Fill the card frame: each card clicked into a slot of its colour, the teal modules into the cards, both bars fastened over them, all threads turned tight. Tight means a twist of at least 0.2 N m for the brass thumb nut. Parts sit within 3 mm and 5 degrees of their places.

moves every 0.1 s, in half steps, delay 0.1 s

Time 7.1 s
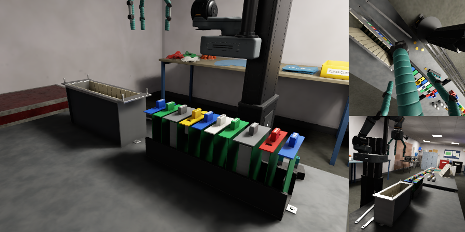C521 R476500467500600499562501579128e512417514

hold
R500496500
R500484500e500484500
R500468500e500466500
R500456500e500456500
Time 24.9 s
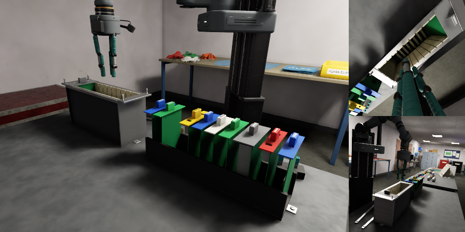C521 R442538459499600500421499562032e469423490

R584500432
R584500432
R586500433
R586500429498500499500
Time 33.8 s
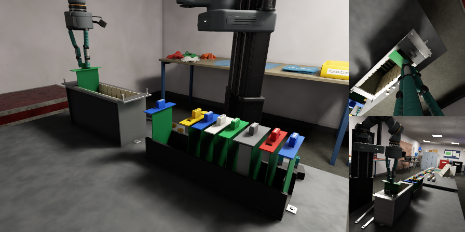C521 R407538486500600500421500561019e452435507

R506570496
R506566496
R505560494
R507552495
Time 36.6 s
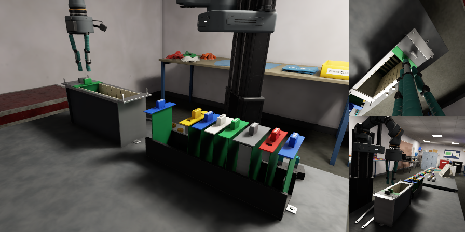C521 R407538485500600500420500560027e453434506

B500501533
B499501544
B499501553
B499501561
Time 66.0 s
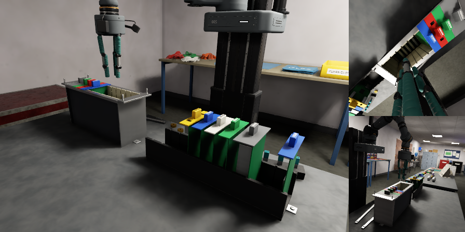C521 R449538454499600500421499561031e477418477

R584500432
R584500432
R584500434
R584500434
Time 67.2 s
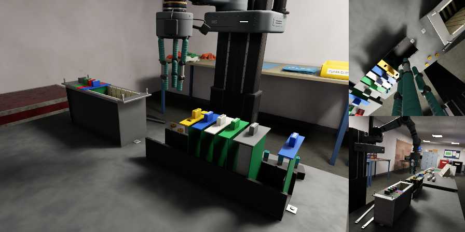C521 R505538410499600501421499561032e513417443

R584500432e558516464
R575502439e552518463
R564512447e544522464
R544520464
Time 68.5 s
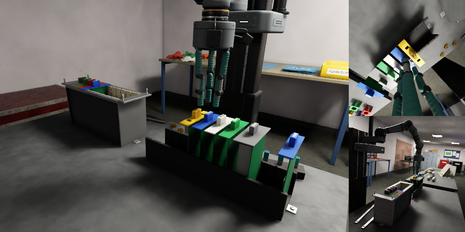C521 R525544394500600500421500562031e527425432

R504540500
R504548500
R503542499
R500524500
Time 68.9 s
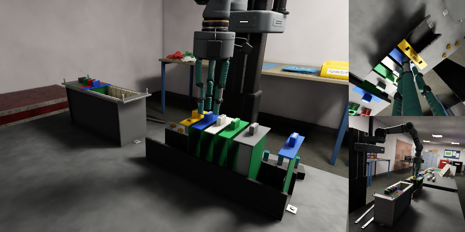C521 R526551394500600500421500562031e527430429

hold
hold
R500500500500500500468
hold
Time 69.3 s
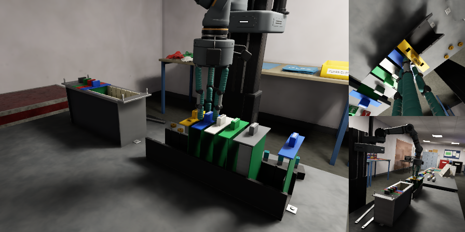C521 R526554394500600500421500562032e527432428

hold
hold
hold
hold
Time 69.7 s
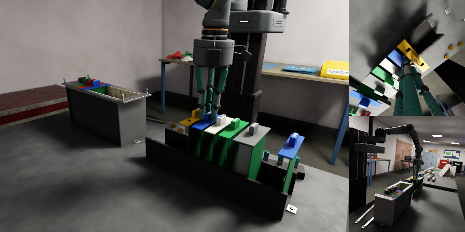C521 R526554394500600500421500562021e527432428

hold
hold
R500494500
R500470500
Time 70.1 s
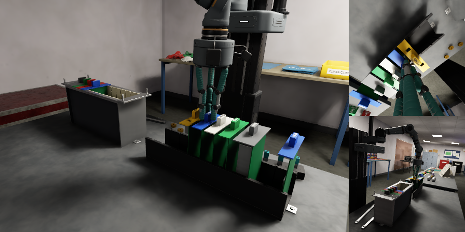C521 R526554394500600500421500562020e527432428

R500442500
R500416500
R500400500
R500392500
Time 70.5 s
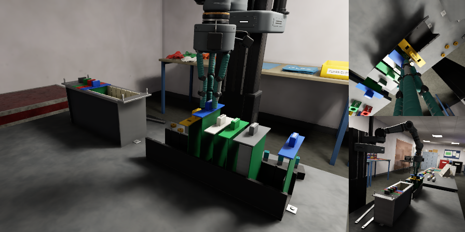C521 R526540394500600500421500562019e528419434

R501394498
R501396498
R498396499
R495394502
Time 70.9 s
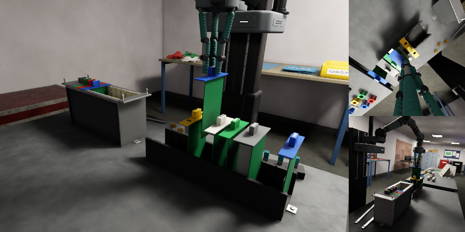C521 R526519394500600500421500562019e528409441

R488402510
R461430530
R435462551
R417486564
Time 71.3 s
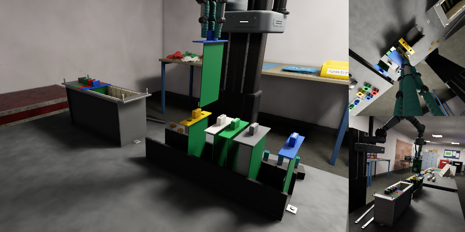C521 R522499397500600500421500562019e527399450

R414496567
R416500566
R419500565
R419498565
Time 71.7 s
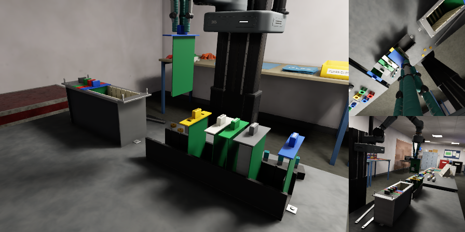C521 R501497413500600500421500562019e515395464

R418498567
R416500568e454500549
R416500566500500500500
R418498567
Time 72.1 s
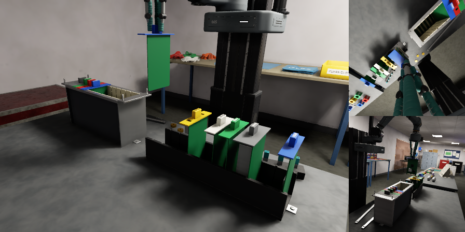C521 R483497427500600500421500562019e505395474

R418498567
R419500565
R417500564
R417500564
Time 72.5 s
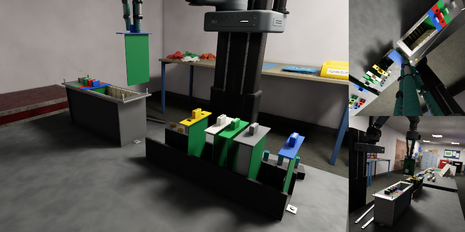C521 R467497440500600500421500562019e498395480

R416500566
R418500567
R419498565
R417500564
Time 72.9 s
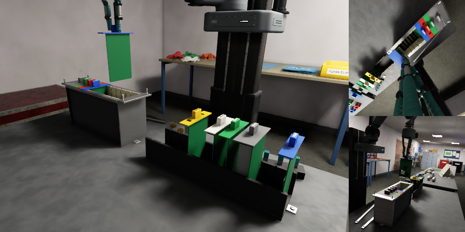C521 R448497454500600500421500562019e489398488

R418500562
R426506560
R438512550
R463520531
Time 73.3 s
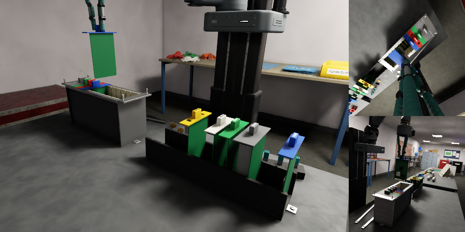C521 R431498467500600500421500562019e479403494

R485528513
R497522501
R502512496500500500500
R501506498
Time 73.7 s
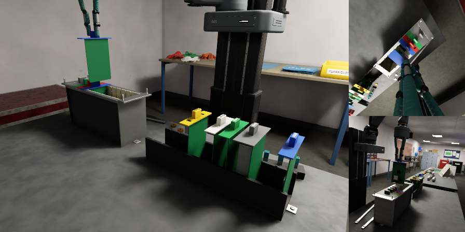C521 R425503472500600500421500562019e474407495

hold
hold
hold
hold
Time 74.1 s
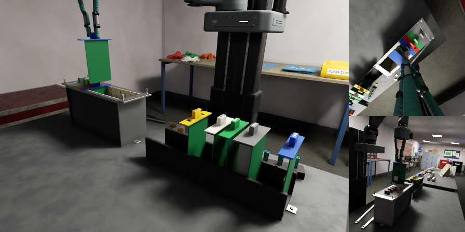C521 R425504471500600500421500562019e474407495

hold
R502516501500498500500
R503532504
R503532504
R502522501
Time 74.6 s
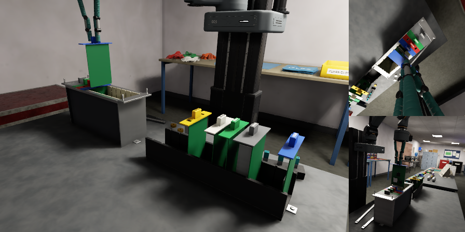C521 R425509472500600500421500561019e473409495

R503520499
R500518500
R500514500
hold
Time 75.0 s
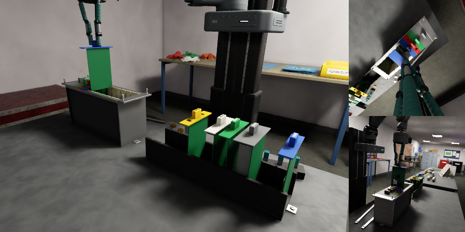C521 R426511472499600499421500561019e472410495

hold
R499502497
R499494497
R499486497
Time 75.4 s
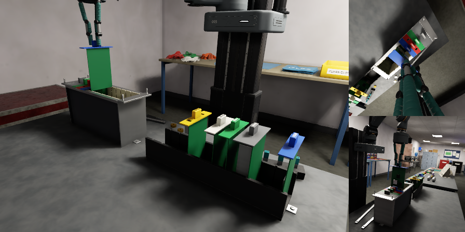C521 R426511472500600500421500561019e472410495

R500480500
R501482503
R500488500
R498494499
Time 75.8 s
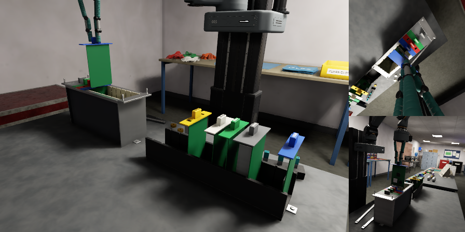C521 R426507472500600500421500561019e473408495

hold
R502498501
hold
hold
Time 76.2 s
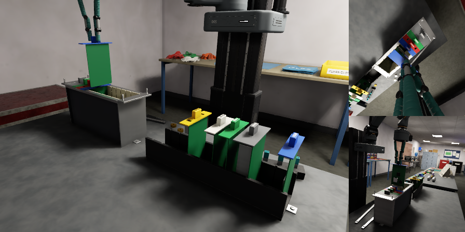C521 R426507472500600500421500561019e473408495

hold
R497512501
R496524503
R498528504
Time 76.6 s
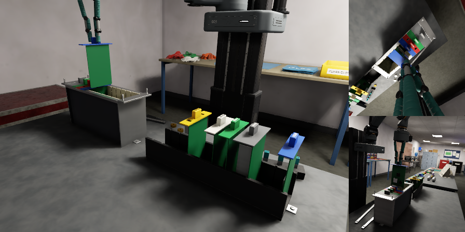C521 R425509472500600500421500561019e473409495

R501524503
R502514501
hold
hold
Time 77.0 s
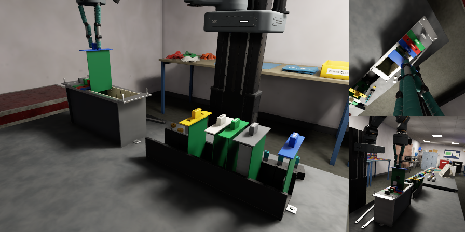C521 R425513472500600500421500561019e472411495

R500498500
R500502500
R500524500
R500550500
R501570498
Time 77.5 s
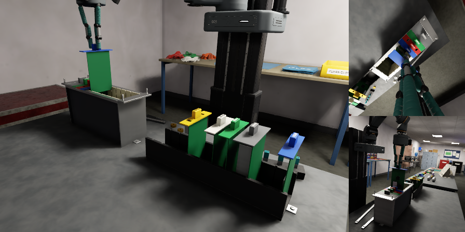C521 R425517472500600500421500561019e470413494

R500582500e477546493
R502586501e475552492
R502584501e477554493
R503578499
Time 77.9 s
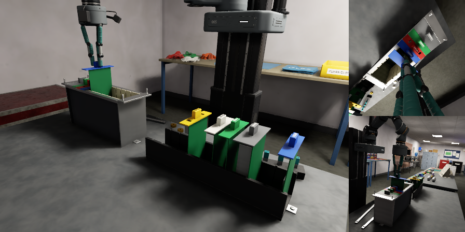C521 R425533472500600500421500561019e466421492

R503572499
R503568499
R503562499
R503556499
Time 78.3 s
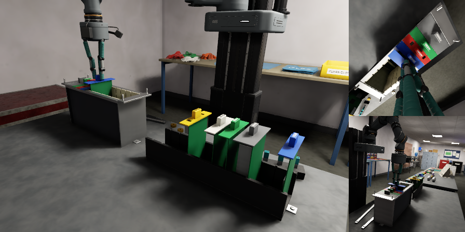C521 R425545472499600499421500561019e462430491

R503550499
R503536499
hold
hold
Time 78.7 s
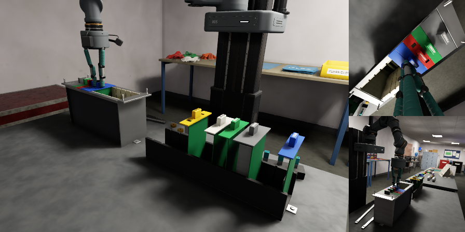C521 R425551472499600500421500561019e461435490

R504510500
R503496499
R503494499
hold
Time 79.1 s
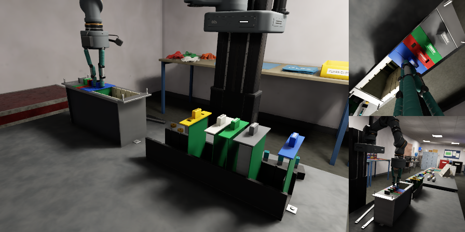C521 R425551472500600500421500561019e461434490

hold
R503494499503500499510
R503494499503500499507
hold
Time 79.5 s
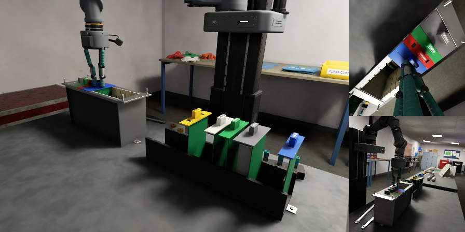C521 R425551472499600500421499562022e461434490

hold
R500488500
R500466500
R511448492500498500505
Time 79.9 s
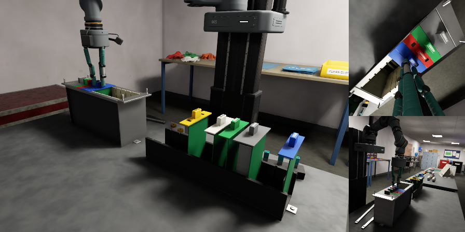C521 R425549472500600501421499562027e462433490

R528444478
R549460459
R570482443
R581498435
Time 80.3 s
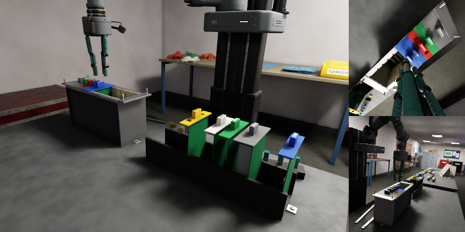C521 R431539468499600500421499561032e467423488

R581500435
R582500438
R583500436
R581500435
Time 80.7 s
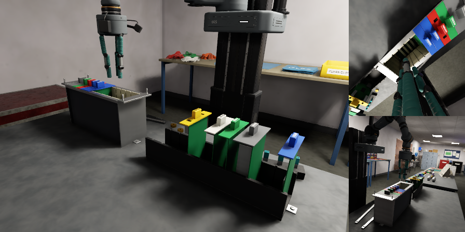C521 R451538452499600501421499561032e479417474

R581500435
R583500436e551494456
R581500435
R580500437498502499500
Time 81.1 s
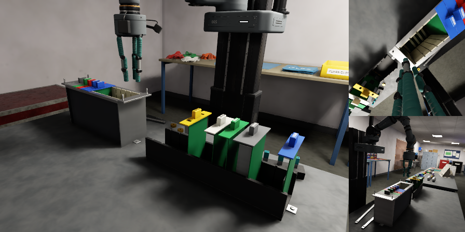C521 R468538439499600501421499561032e487416465

R581500435
R582500433
R581500435
R581500435
